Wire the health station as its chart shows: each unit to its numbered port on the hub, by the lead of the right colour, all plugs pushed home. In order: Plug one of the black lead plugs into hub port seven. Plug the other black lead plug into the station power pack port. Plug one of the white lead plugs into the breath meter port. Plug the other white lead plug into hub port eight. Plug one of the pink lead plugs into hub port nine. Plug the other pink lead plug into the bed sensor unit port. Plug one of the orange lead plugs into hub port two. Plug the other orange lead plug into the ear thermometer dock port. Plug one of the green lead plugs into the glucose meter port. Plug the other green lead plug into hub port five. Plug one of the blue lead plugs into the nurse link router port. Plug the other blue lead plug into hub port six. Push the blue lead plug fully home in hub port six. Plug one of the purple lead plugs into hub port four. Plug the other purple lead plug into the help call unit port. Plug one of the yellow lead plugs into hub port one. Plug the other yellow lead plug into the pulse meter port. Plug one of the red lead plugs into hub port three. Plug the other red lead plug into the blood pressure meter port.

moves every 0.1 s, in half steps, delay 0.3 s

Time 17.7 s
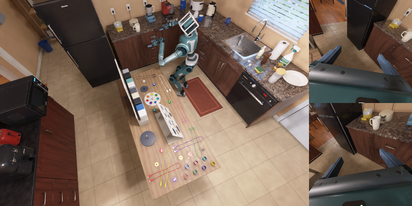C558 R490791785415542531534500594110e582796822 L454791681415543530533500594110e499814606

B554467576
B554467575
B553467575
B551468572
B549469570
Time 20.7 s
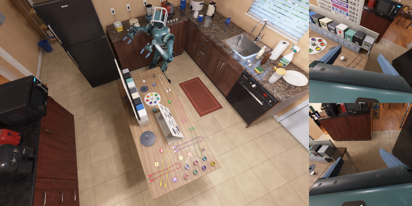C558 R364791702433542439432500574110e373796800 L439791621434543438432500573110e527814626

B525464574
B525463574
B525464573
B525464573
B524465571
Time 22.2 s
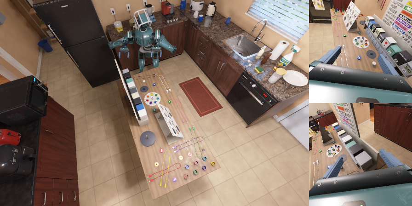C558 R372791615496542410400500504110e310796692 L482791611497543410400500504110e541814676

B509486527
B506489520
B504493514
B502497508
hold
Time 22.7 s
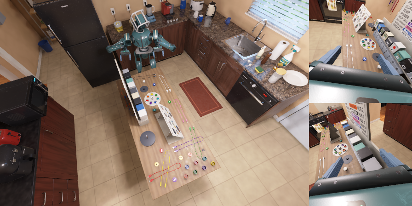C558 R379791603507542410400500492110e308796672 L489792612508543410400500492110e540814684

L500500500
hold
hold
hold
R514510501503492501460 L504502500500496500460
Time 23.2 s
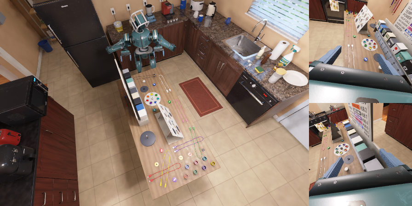C558 R380791602508542410400500491110e308796670 L490791612509543410400500490110e540814685

R535522500504484500460 L509502499503492501460
R563542499507470500460 L517504497505484501460
R587558501511458503460 L524506497505478501460
R600566503512450504460 L527506498505474501460
R606570506512446504460e528522476 L529508498505472501460
R606570506510446505460e535522472 L529508498505472501460
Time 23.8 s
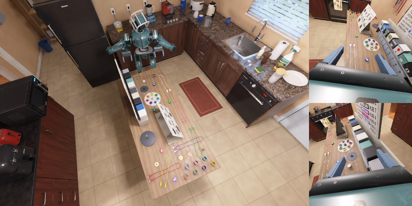C558 R391798602523546414403500474084e311799667 L493792612517545412402500481088e538813683

R606570508511446507463e543522467 L529508498507472503460
R606570508510446508500e548518464 L529508498507472503500
R605572507510446508500e559518459 L528508500507474503500e500472493
R603572508509446511500 L527508498507474503500e517440501
R602570510507446512500 L529506498507472503500e523424507
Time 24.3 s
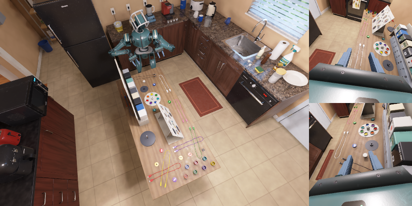C558 R420817603557557441428500431039e321805659 L501794612538550422410500456043e535812679

R600570510506446513500 L531508500508472505500e516426507
R597570506503446512500 L529508501506472506500
R596570507503446512500 L527508502506472506500
R593572507503448512500 L528508500506472506500e505428509
R572580499499460510500 L533508501504468507500e501422509
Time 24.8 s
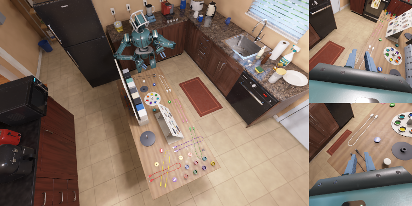C558 R448837606571568479472500404025e345811648 L509796611555556438425500434025e538795679

R549588492498474508500 L534510503505464509500e492438502
R522578487500486504500 L529508501505468509500e490458499
R505560485 L524506502503474505500e489468497
R498532489 L513502502502486503500e496482500
R500510496
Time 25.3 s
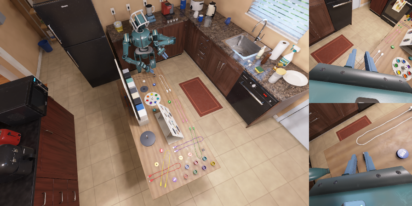C558 R468859606567574507509501400025e372818647 L517799612567563460449500414025e538779680

L500500500500500500500
hold
R500502500
R503510501497500499500
R508522502
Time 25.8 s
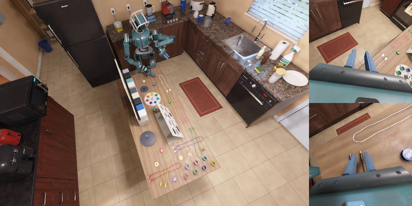C558 R469865604567574507510501401025e374820648 L520799612569564467457500410025e537776680

R512534504
R512538504
R508534502
R503526501
R499516498
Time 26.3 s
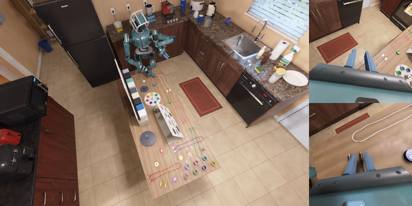C558 R470871605567574506510500401025e377823649 L520799612569564467457500410025e537776680

R500510500
hold
L500502500
hold
hold
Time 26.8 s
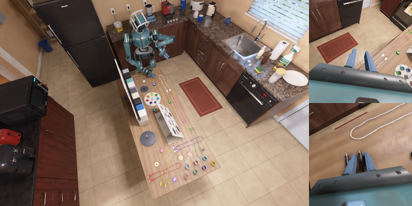C558 R471875605567574506510499401025e378825650 L520799612569564467456500410025e537776680

R498504501
R496502500501498502475
hold
hold
hold
hold
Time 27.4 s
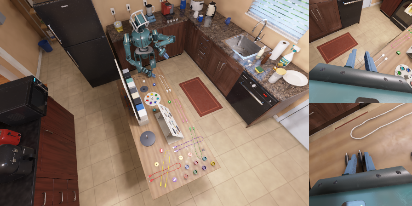C558 R471875605567574507511500401025e378824650 L520800612569564467457500410025e537777680

hold
hold
hold
hold
hold
hold
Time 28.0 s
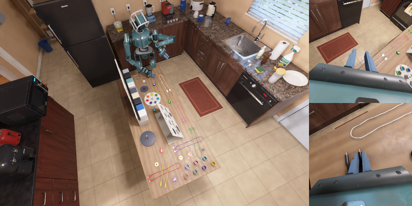C558 R470875605567574507511500401011e378824650 L520800612569564467456500410025e537777680

hold
R500474500
R497444502500502500500 L497502499e498490501
R480420505499508498500 L487512498501496502500e490484495
R458410512500514496500 L476524498501492502500e479484485
R437412515501520495500 L465538496501490502500e469482476
R423416519502524492500 L457546495502488503500e461482470
R417420522502526492500 L455550495500486504500e459482471
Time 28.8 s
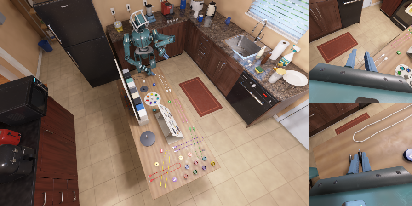C558 R467862605567574503506499400011e366819647 L518802612569565469459500409025e535774679

R416420523500526493500 L453550496500486504500e453484468
R416418520499526494500 L453548496502486503500e449484470
R415418521500528493500 L453550496502486503500e446488469
R413420522500528493500 L453550496500486504500e446488472
R415418521499526494500 L455550495500486504500e447500471
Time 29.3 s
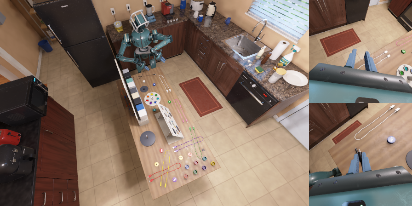C558 R445840611571569487482499402011e337811651 L506815610571567478470500405025e522769670

R415418519499526494500 L455550495500486504500e452518471
R415420519499528494500 L455552495500486504500
R414420520496528493500 L455550495500486504500
R412418521496526493500 L453550496500486504500
R414420520497526495500e445462564 L453550496499486503500
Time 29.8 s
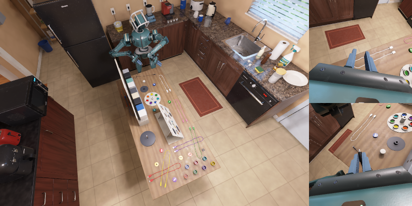C558 R421817617569565467457500410011e315801664 L493829609571570488484500401025e508772662

R417422518497526495500 L452552494499486503500
R434438514497520495500 L445560494500484504500
R455458511498514497500 L439568495500482504500
R477478505 L441578507500484504500
R493494500500502500500 L451580523499486505500e459548494
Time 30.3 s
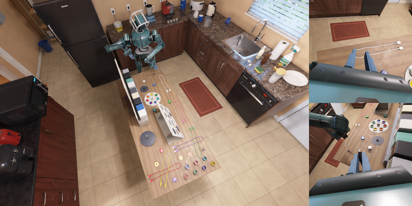C558 R398796622562559448436500423011e300793680 L480843607570572499498500400025e493784655

L471568534e485534498
L488550538e507520500
L497526525500500500500
hold
L500500500
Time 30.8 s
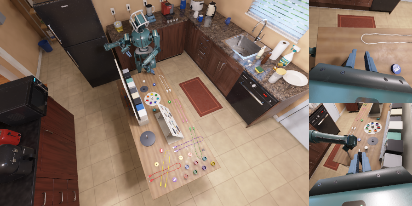C558 R394792623560558445432500426011e299792683 L467863612567574507510500401025e485795654

hold
hold
hold
hold
hold
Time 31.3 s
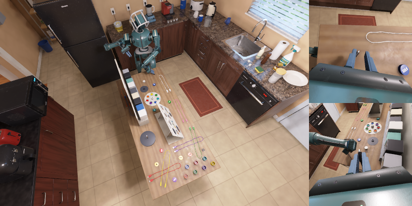C558 R394792623560558445432500426011e299792682 L467865614567574507511500401025e485796654

hold
hold
hold
hold
hold
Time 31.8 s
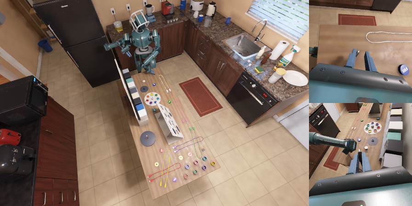C558 R394792623560558445432500426011e299792682 L467865614567574507510500401025e485796654

hold
hold
hold
hold
hold
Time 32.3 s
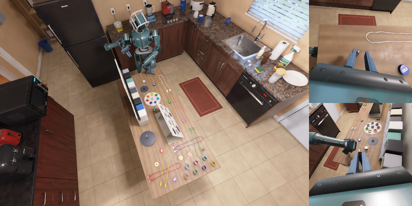C558 R394792623560558445432500426011e299792682 L467865614567574507510500401025e485796654

hold
hold
hold
L501504502500508500500
L500510504500516500500
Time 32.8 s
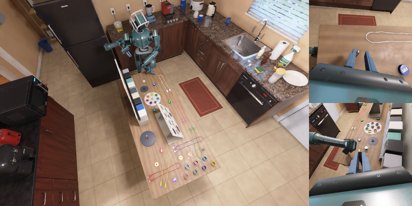C558 R394792623560558445432500426011e299792682 L467865614567574507511500401025e485796654

L501518509500530500500
L502526511500542500500
L501530513500548500500
L500532512501544502500
L500530507501528502500e513500502
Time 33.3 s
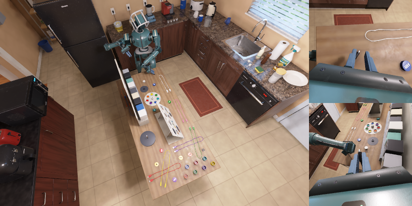C558 R394792623560558445432500426011e299792682 L467868616567574495493500400025e489795654

L500528504500512500500
L498520501
L500512500
hold
R500500500 L500506500
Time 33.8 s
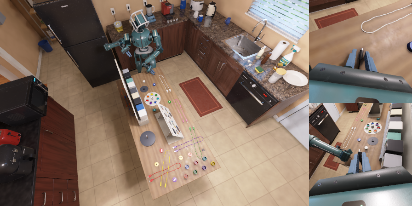C558 R394792623560558445432500426011e299792683 L467876618563574477466500406025e492796655

hold
hold
L497504499
L495502499501500502474
L493502497
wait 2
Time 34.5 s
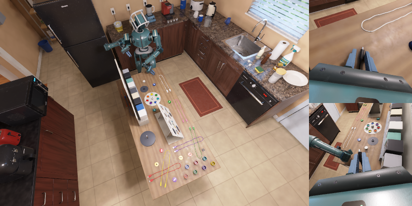C558 R394792623560558445432500426011e299792683 L467876618563574477466500406025e492796655

hold
hold
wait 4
L500470500
R498498497500502500500 L499436498
R494488490497512499500 L495408491e508444502
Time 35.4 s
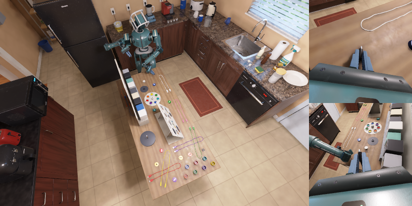C558 R394792623560558445432500426011e299792683 L466876617563574477466500406011e492796655

R489476478496520498500 L488394484e500434504
R486470473495524496500 L483386480e494436506
R483470473495528496500 L483388480e492444507
R483472473493528497500 L488390479499504498500e493438511
R483476473493526497500 L493396481498508497500e490426518
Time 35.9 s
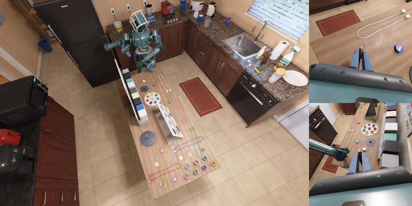C558 R392788620555556438425500434011e300791680 L465855615562575477466500406011e493782656

R484480474493526497500 L501402483497514495500e497426523
R485488476493524497500 L511412487496520493500
R487496478495522499500 L524424493495526491500
R488502479496520498500 L532430495494534490500
R490510483496518498500 L541438498492542486500
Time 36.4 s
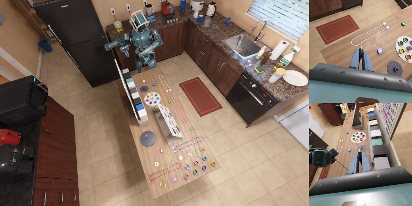C558 R387782612539551423411500455011e303788676 L463826610562572471458500409011e493764661

R488516484496518500500 L548446501489548486500e579460550
R488518484496516500500 L550452505487552487500e595470560
R491522485497516499500 L551452507486554488500e609492567
R491522485497516499500 L551452507485552490500e615508578
R491520485496516500500 L548452506483552492500e611516590
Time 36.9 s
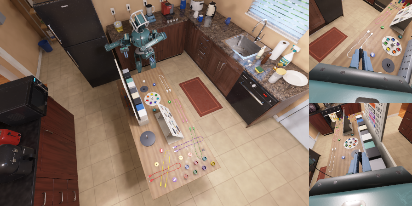C558 R384784607524547415404499472011e305789674 L473808609553562442426500432011e513753673

R490520487496516500500 L545454508482552494500
R491518489496514500500 L540458508484546496500
R494514490497510499500 L530470507487534498500
R494508494499506498500 L519482505492522498500
R496504498 L508490502
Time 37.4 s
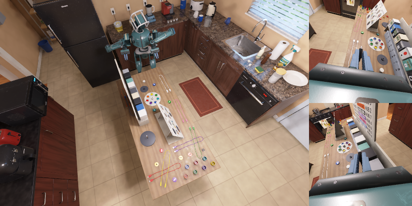C558 R381789603512544411401499487011e307792671 L486795612521547414403500476011e542760698

L502496499498502501500
hold
hold
hold
B499503506
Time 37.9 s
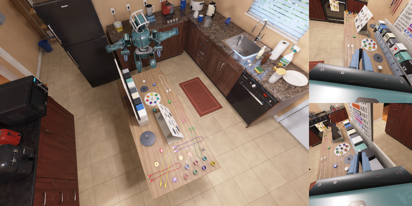C558 R380791602509543410400500491011e307792671 L490791613508542410400500491011e548765704

B497509517
B494516530
B492521540
B490525549
B489529557
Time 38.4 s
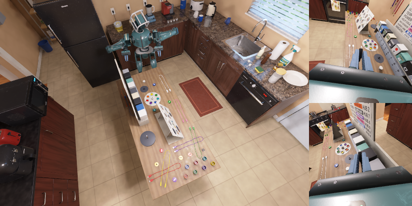C558 R387791601512543410401500487011e314792667 L496791616512542410401500487011e553765712

L501500502 B488532562
B487533564
B486533566
B487532564
B488530560
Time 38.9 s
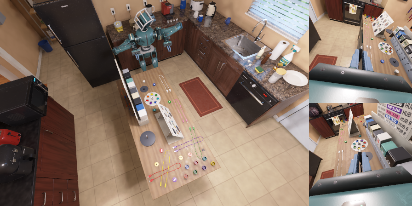C558 R432791605530543415406500467011e348792653 L535791642530542415406499466011e571765750

B489528554
B491524546
B493518537
B496512525
B498507513
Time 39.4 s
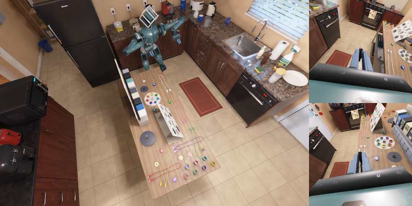C558 R478791620549543424416500446011e383792648 L570791680549542424416499446011e579765791

B502504503
B512507498
B525514496
B537522495
B545527494
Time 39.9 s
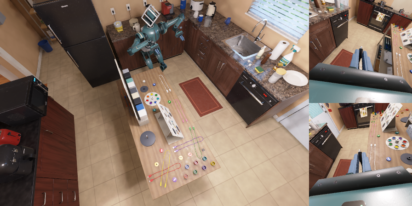C558 R490791626554542427419500441011e393792647 L578791692554542427420500441011e582765799

B548529493
B548529493
B544527493
B537522494
B525515496
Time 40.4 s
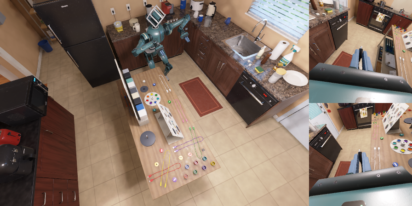C558 R511791615552543426418500442011e416792637 L601791678552542426418500442011e609765785

B513508498
B504503498
B503503493
B507506485
B512510478
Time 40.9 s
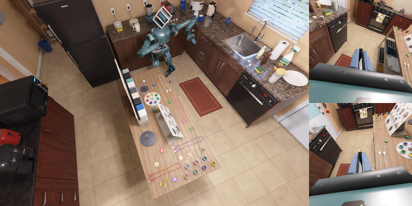C558 R525791607551543425417500444011e427792632 L616791669551543425417499444011e623765777

B518514471
B522518464
B525520458
B529523451
B532525446
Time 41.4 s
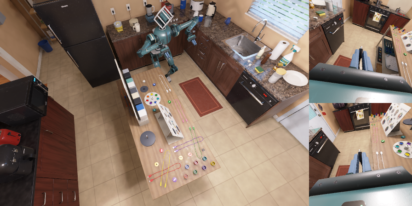C558 R521791603545543421413500451011e426792637 L616791658545542421413500450011e634765762

B535527441
B538529437
B540530433
B542531429
B544533426
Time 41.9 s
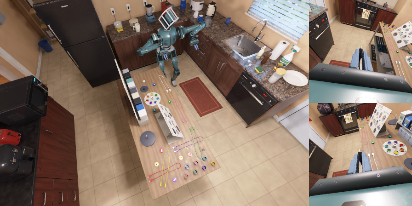C558 R512791593528543414405500469011e426792646 L616791627528542414405500469011e656765723

B546534423
B547534423
B546534423
B547535422
B546535423
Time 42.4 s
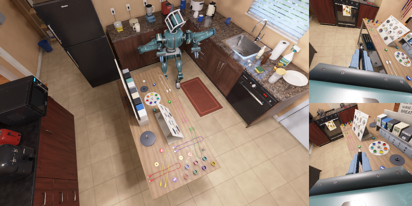C558 R496791583502543410400500497011e428792658 L606791585502542409400499497011e670765667

B546534424
B544533426
B543532428
B540530433
B537528438
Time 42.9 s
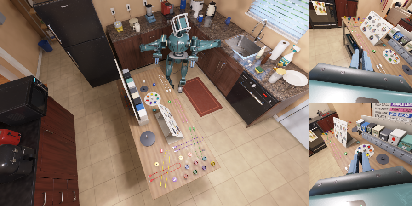C558 R477791577476543413404500527011e433792669 L582791548476542413404499527011e668765606

B535526441
B532524446
B528522452
B523519459
B520517465
